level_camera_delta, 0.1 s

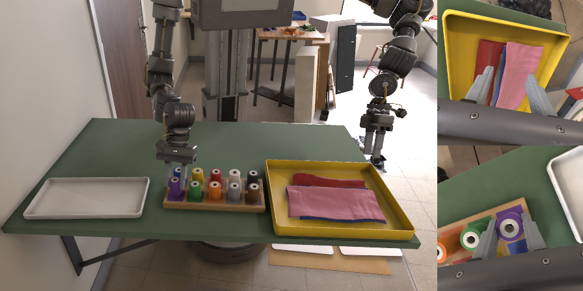R -123 588 673, -7 93 -36, -98 -1 18, 34. L 493 526 759, -8 90 -44, -4 -44 -90, 50. Base. Camera 664, 1 55 83, 100 -1 0

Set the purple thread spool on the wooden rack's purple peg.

R500506500500500500498 L500500500 B500500500
